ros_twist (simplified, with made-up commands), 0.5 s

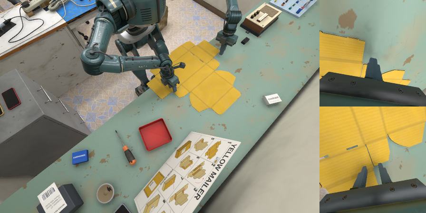R 461 -171 832, 24 11 -96, 97 -11 23, 33. L 489 240 839, 18 -16 -97, 98 3 18, 0. Base. Camera 744 -515 1576, -30 26 -92, 67 74 -2

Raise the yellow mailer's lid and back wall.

right_twist: {linear: {x: -0.066, y: 0.158, z: 0.005}, angular: {x: 0.59, y: -0.12, z: -0.38}}
right_gripper: {position: 0.095}
left_twist: {linear: {x: 0.065, y: 0.005, z: 0.035}, angular: {x: -0.69, y: 0.13, z: -0.03}}
left_gripper: {position: 0.000}
cmd_vel: {linear: {x: 0.000, y: 0.000}, angular: {z: 0.000}}
